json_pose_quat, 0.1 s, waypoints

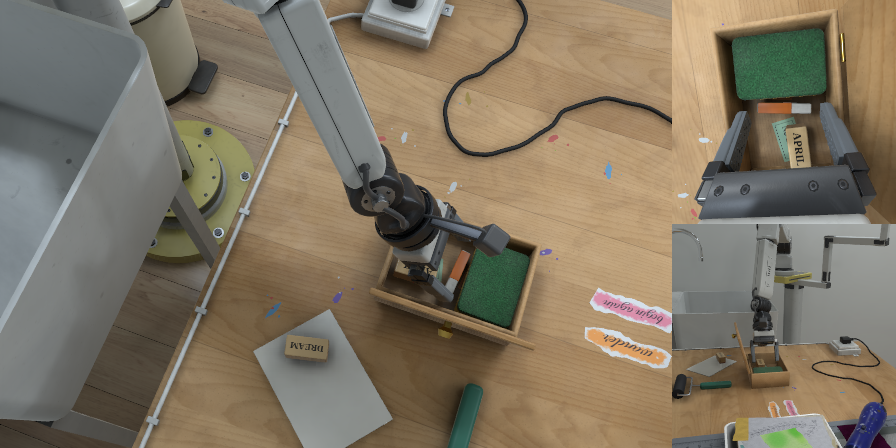R 616 274 809, 40 40 -82, 71 -71 0, 68. Camera 791 47 1600, -33 15 -93, 43 91 0
{"arm": {"position": [0.616, 0.274, 0.809], "rotation": [0.112, -0.882, -0.367, -0.274], "gripper": 0.068}}

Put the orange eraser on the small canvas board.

{"arm": {"position": [0.618, 0.277, 0.781]}}
